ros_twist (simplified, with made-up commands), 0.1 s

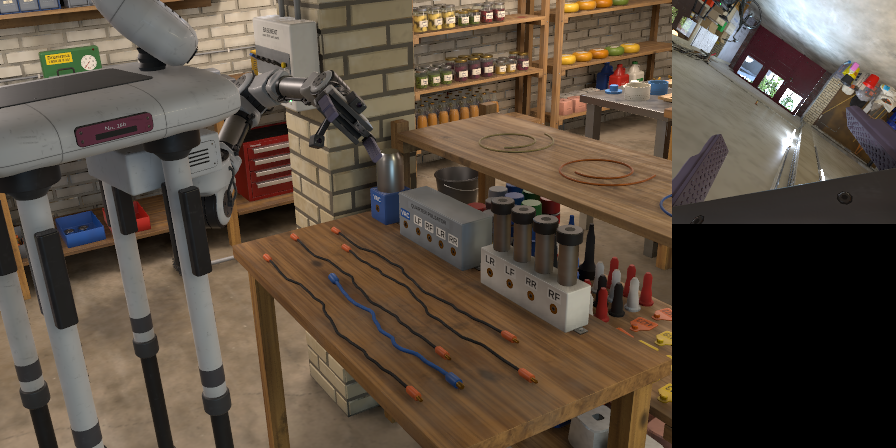R 361 -364 510, -49 -85 -18, 64 -22 -74, 110. Base. Camera -484 -1316 858, 59 71 -38, 75 -66 -6

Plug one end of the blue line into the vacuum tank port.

twist: {linear: {x: 0.145, y: -0.024, z: 0.079}, angular: {x: 0.06, y: 2.02, z: 0.99}}
gripper: {position: 0.110}
cmd_vel: {linear: {x: 0.000, y: 0.000}, angular: {z: 0.00}}
